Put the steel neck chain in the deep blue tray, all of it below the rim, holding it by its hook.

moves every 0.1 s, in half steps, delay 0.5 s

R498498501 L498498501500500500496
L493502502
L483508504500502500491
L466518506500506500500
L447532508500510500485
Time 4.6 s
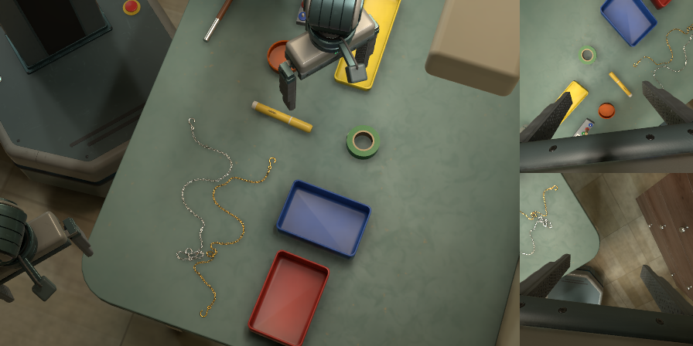C572 R405835315500600500414500448128e324779339 L515830392500600500415500448128e524773476

L423546510500514500500
L404560512500516500486
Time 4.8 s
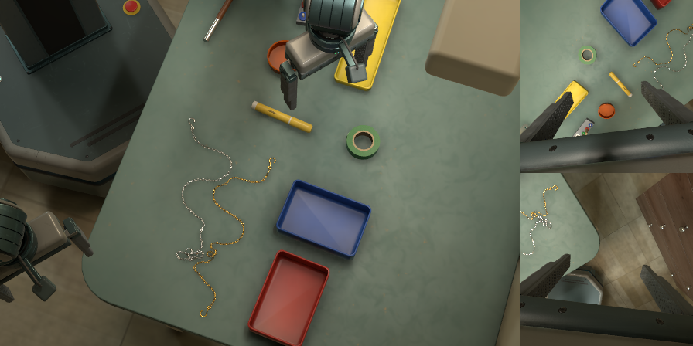C572 R405835315500600500414500448128e324779339 L515830392500600500415500448124e524773476

L391568515500518500500
L385572515500518500485
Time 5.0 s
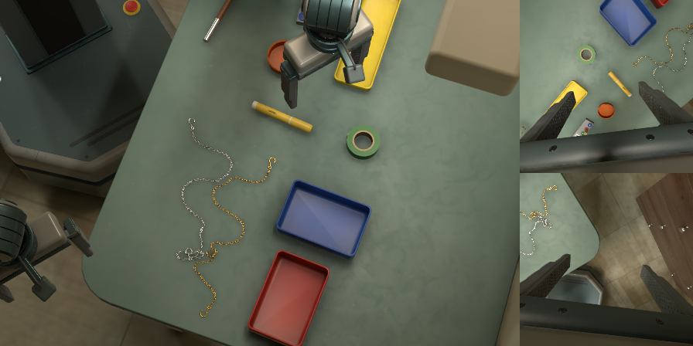C572 R405835315500600500414500448128e324779339 L513831392500600500414500449115e524774477

L383572515500520502500e494524468
L383572515500520502486
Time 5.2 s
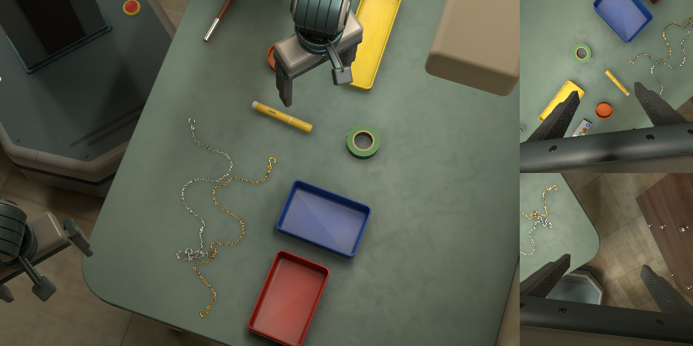C572 R405835315500600500414500448128e324779339 L508835393500600500412500452100e525775476

L383572515500520502500
L383572515500520502486
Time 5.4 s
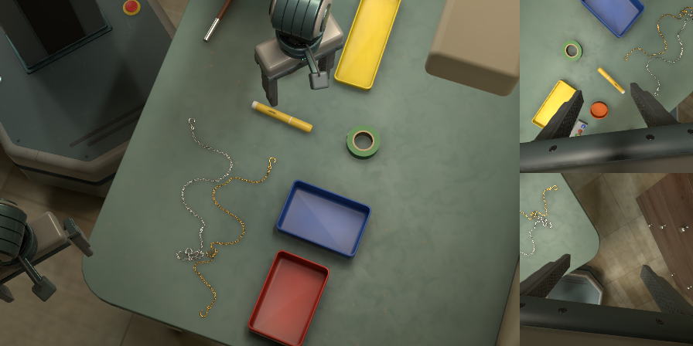C572 R405835315500600500414500448128e324779339 L499840394501600500410501456086e525777475

L385574515500520502500
L387576516500520500493
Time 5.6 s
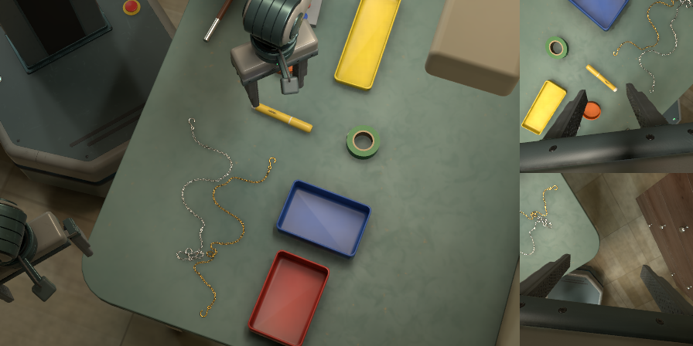C572 R405835315500600500414500448128e324779339 L490846395501600500408501461071e524780473

L400578515500518500500
L415580512500518502500
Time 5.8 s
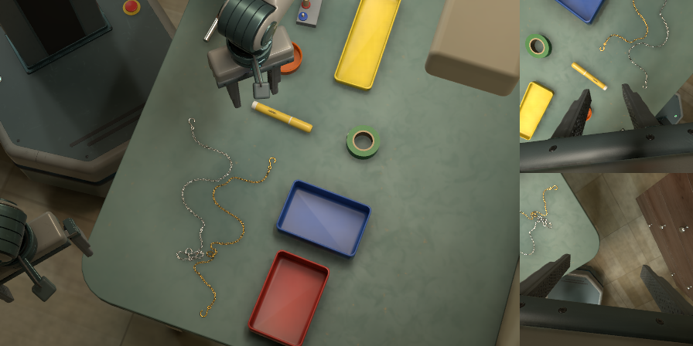C572 R405835315500600500414500448128e324779339 L481852396501600500406501467057e523781469

L438578510500516502500
L459574506500514502500e488544472
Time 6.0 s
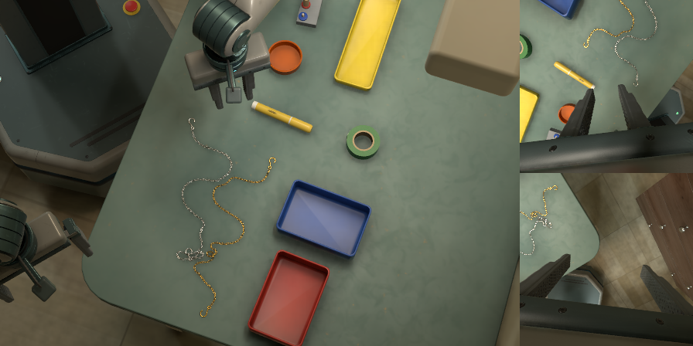C572 R405835315500600500414500448128e324779339 L471858397501600500404501472043e522784465

L478560505500510500500
L491544502500508500497
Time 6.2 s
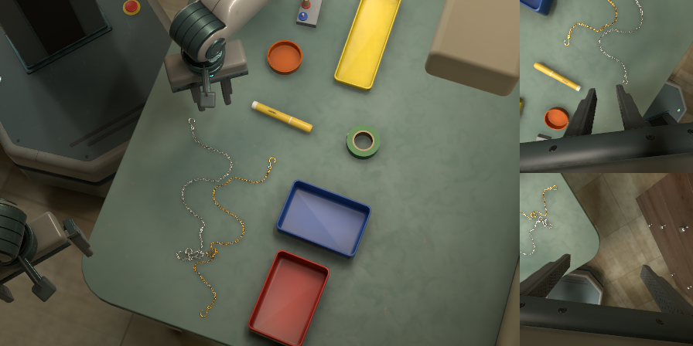C572 R405835315500600500414500448128e324779339 L462865398501600500403501477036e520788460

L497528503500504500497
hold
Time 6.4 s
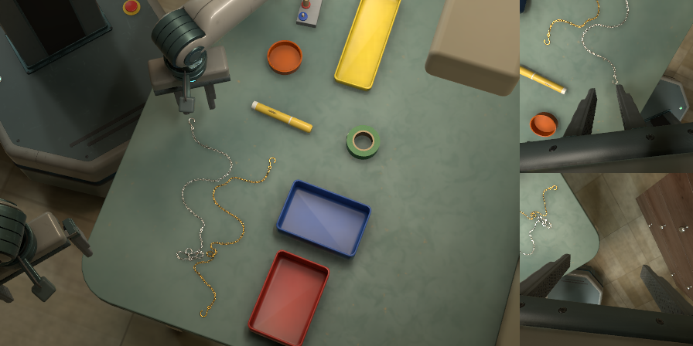C572 R405835315500600500414500448128e324779339 L456872399501600500402501482036e518792456

hold
hold
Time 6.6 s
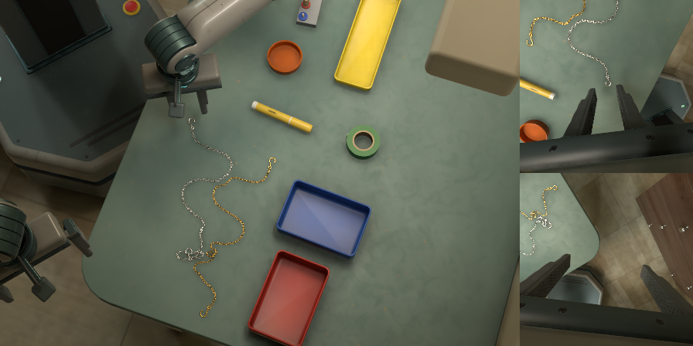C572 R405835315500600500414500448128e324779339 L454877399500600500401500485036e517795454

hold
hold
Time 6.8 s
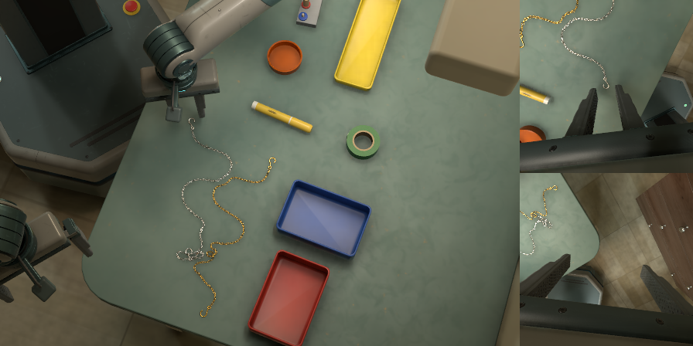C572 R405835315500600500414500448128e324779339 L454880399501600500401501487033e517796453

hold
hold
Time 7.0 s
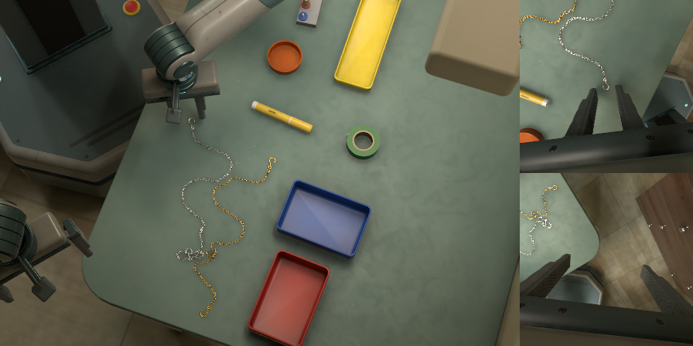C572 R405835315500600500414500448128e324779339 L454881399500600500401500487033e517797453

L500496502
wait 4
L500502502
L500506502
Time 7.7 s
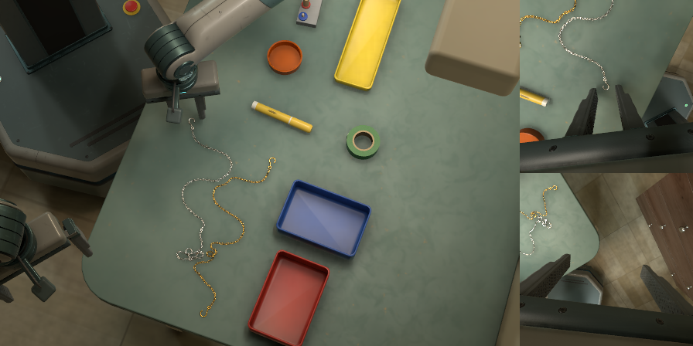C572 R405835315500600500414500448128e324779339 L454881399500600500401500487033e517797453

L500510500
L500512500
L500514500
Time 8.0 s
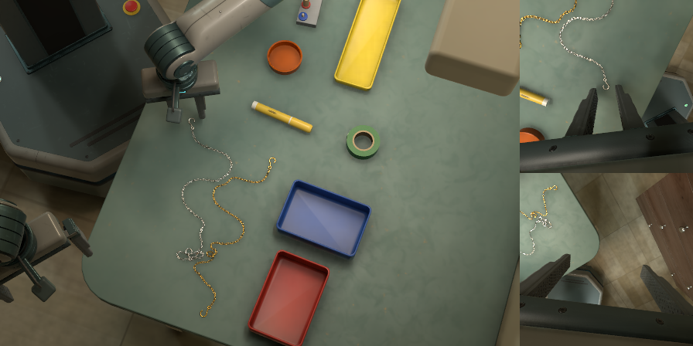C572 R405835315500600500414500448128e324779339 L454881399500600500401500487033e517797453

L500514500
L500514500
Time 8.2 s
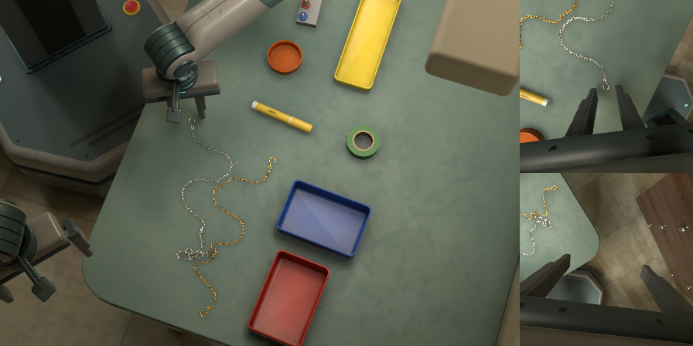C572 R405835315500600500414500448128e324779339 L454881399500600500401500487033e517797453

L500514500
L498514501
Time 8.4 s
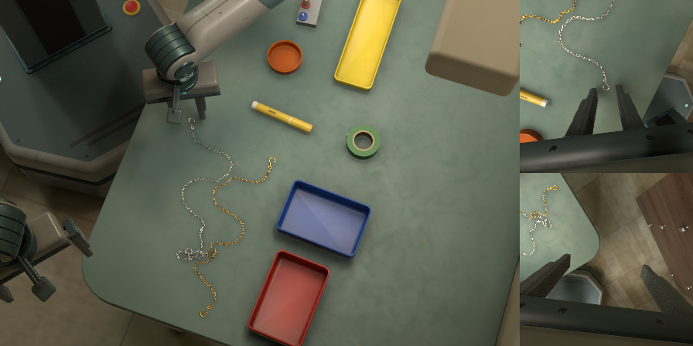C572 R405835315500600500414500448128e324779339 L454882399500600500401500487033e517798453

L498514501
L500514502
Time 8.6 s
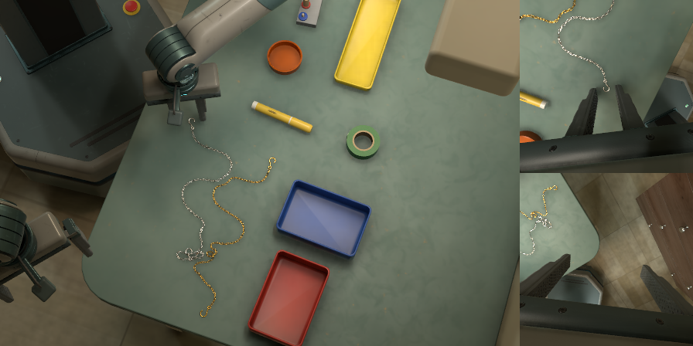C572 R405835315500600500414500448128e324779339 L454884399500600500401500487033e517799453

L500514502
L500498502
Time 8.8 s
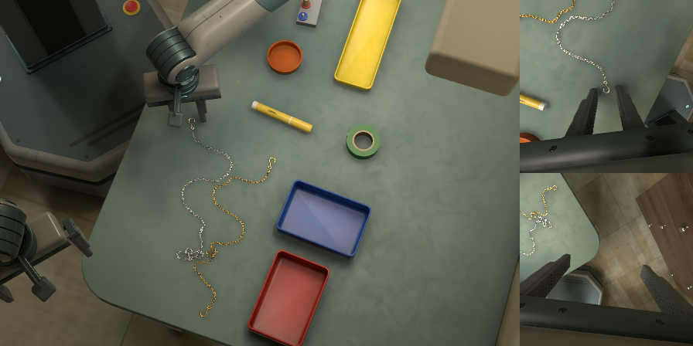C572 R405835315500600500414500448128e324779339 L454885399500600500401500487033e517799453

hold
hold
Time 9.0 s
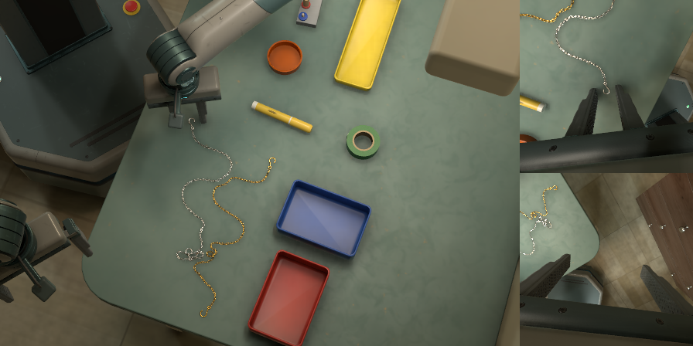C572 R405835315500600500414500448128e324779339 L454886399500600500401500487033e517800453

hold
hold
